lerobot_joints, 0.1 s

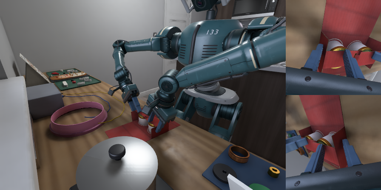R joints 84 62 -112 119 -75 29 -134, 383 -120 825, 11 69 -71, -10 -70 -70, 39. L joints 99 26 -118 106 -77 44 -118, 404 14 830, -5 -37 -93, -13 -92 37, 44. Torso joints 338. Base. Camera 744 344 1147, -60 -70 -38, -75 66 -3
{"right_j1.pos": 84.5, "right_j2.pos": 62.4, "right_j3.pos": -112.0, "right_j4.pos": 119.1, "right_j5.pos": -74.9, "right_j6.pos": 29.1, "right_j7.pos": -133.7, "right_grip.pos": 36, "left_j1.pos": 99.3, "left_j2.pos": 26.4, "left_j3.pos": -118.3, "left_j4.pos": 105.7, "left_j5.pos": -77.2, "left_j6.pos": 44.5, "left_j7.pos": -117.8, "left_grip.pos": 40, "t1.pos": 338.4, "forward.pos": 0.0, "left.pos": 0.0, "turn_left.pos": 0.0}

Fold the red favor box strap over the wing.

{"right_j1.pos": 89.8, "right_j2.pos": 58.9, "right_j3.pos": -115.6, "right_j4.pos": 119.9, "right_j5.pos": -82.1, "right_j6.pos": 31.8, "right_j7.pos": -122.8, "right_grip.pos": 36, "left_j1.pos": 99.0, "left_j2.pos": 26.1, "left_j3.pos": -118.5, "left_j4.pos": 105.4, "left_j5.pos": -77.5, "left_j6.pos": 44.3, "left_j7.pos": -117.6, "left_grip.pos": 40, "t1.pos": 339.5, "forward.pos": -0.1, "left.pos": 0.0, "turn_left.pos": 0.0}
